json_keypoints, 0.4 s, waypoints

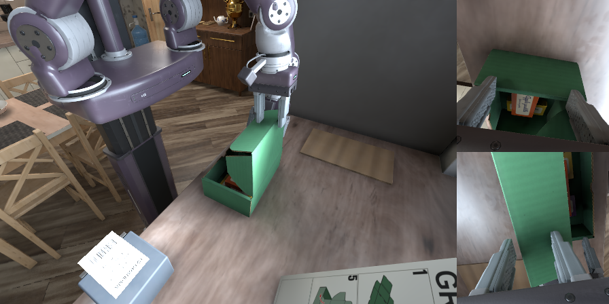R 452 23 216, 9 0 -100, -100 1 -9, 47. L 407 108 86, -1 -45 -89, 100 -2 -1, 92. Base. Camera 594 -407 497, -40 64 -66, 86 52 -2
{"right": {"points": [441.4, 23.1, 335.5, 485.2, 22.3, 218.9, 418.5, 23.3, 213.0]}, "left": {"points": [408.5, 161.3, 193.5, 462.9, 106.6, 86.0, 351.2, 108.4, 86.6]}, "base": [0.0, 0.0, 0.000]}

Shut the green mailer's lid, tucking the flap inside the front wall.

{"right": {"points": [441.4, 22.5, 334.1, 485.4, 21.5, 217.6, 418.8, 22.4, 211.6]}, "left": {"points": [407.2, 161.7, 184.1, 462.8, 106.7, 76.7, 348.9, 108.5, 77.2]}}
